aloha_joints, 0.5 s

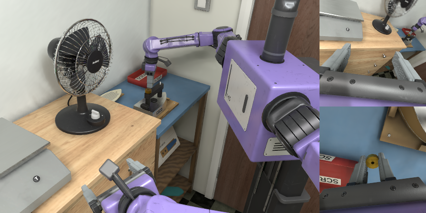R joints 109 109 59 94 -70 -92 30, 319 -628 57, 0 0 -100, 25 97 0, 27. L joints 136 88 46 103 -6 -67 138, 511 301 321, 35 -87 -36, -87 -44 22, 94. Torso joints 815. Base. Camera 495 757 775, -14 -84 -52, -99 13 5
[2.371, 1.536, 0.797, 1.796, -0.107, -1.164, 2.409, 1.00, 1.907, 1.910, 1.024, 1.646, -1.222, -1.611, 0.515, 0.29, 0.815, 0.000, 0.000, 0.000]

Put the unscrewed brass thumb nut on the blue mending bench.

[2.371, 1.537, 0.797, 1.796, -0.107, -1.165, 2.409, 1.00, 1.891, 1.854, 0.901, 1.586, -1.260, -1.433, 0.538, 0.00, 0.815, 0.000, 0.000, 0.001]
